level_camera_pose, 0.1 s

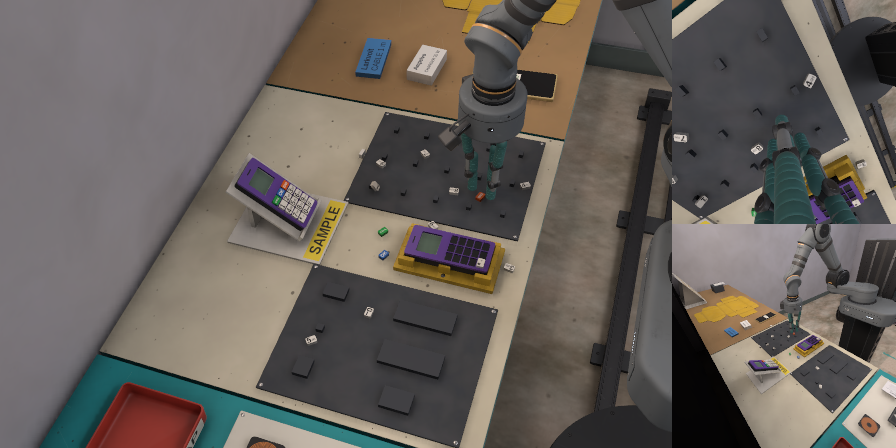R 178 1015 939, 1 100 -1, 99 -1 -16, 25. Camera 1830, -5 76 65, 100 7 0
R544754485501600499599499484025

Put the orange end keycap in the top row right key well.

R544756485500600500599500484025
